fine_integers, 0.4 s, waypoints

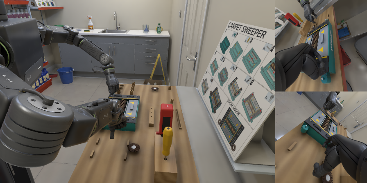R 410 -98 66, 0 0 -100, 33 94 0, 36, tips 12 6 94, 13 73 95, 5 37 62, -9 34 55, -18 33 50. L 408 247 69, 0 0 -100, -26 97 0, 0, tips 14 -29 90, 16 -46 91, 5 -36 59, -8 -34 53, -18 -33 48. Base. Camera 397 -694 548, 16 88 -44, 99 -17 1
40998,-9785,6603,-5212,-30977,26,3559,1208,642,9419,1287,7271,9526,507,3651,6185,-855,3400,5531,-1768,3309,4961,40802,24745,6924,4092,-31139,17,0,1437,-2909,9020,1555,-4633,9147,548,-3621,5948,-796,-3403,5261,-1808,-3271,4787,0,0,0

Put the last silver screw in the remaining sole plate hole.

40981,-9874,6544,-5190,-30975,-44,3765,1308,442,9669,1337,7571,9826,506,3701,6735,-859,3399,5533,-1773,3305,4945,40811,24714,6818,4239,-31106,-62,0,1452,-3132,8932,1556,-4430,9044,537,-3610,6019,-802,-3405,5328,-1786,-3281,4826,-14,-15,9
